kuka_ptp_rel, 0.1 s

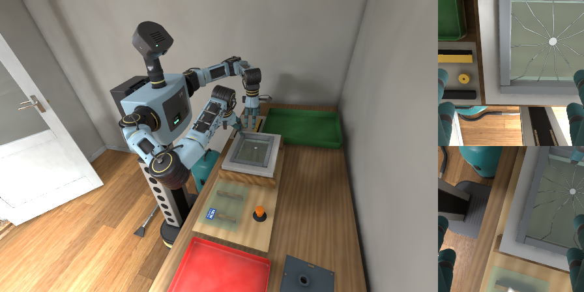R joints 83 37 -66 117 107 -88 66, 355 -20 262, -16 39 -91, 96 27 -5, 112, tips 19 -66 131, 19 66 131, -19 66 131, -19 -66 131. L joints 95 51 -85 114 -84 97 -27, 428 175 209, 0 0 -100, 0 -100 0, 112, tips 19 66 131, 19 -66 131, -19 -66 131, -19 66 131. Torso joints 737. Base. Camera 623 -715 756, -33 72 -61, 94 33 -11

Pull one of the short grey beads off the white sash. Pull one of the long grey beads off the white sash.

R: PTP_REL {A1 2.90, A2 -1.29, A3 -4.06, A4 -0.16, A5 -1.10, A6 -0.22, A7 3.09}
L: PTP_REL {A1 -0.08, A2 0.02, A3 -0.05, A4 0.04, A5 -0.09, A6 -0.09, A7 0.01}
SET_torso({t1 0.8})
